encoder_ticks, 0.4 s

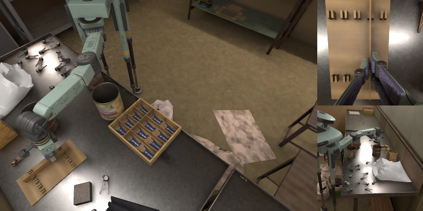R joints -14 102 96 39 74 84 18, 952 -108 42, 15 -15 -98, -69 -72 0, 3. Torso joints 609. Base. Camera 1240 362 840, -57 1 -82, 3 100 -1
1894,3207,3135,2489,2894,3008,2257,3,609,0,0,2048

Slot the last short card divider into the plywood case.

1903,3219,3131,2469,2890,3024,2265,0,609,0,0,2048
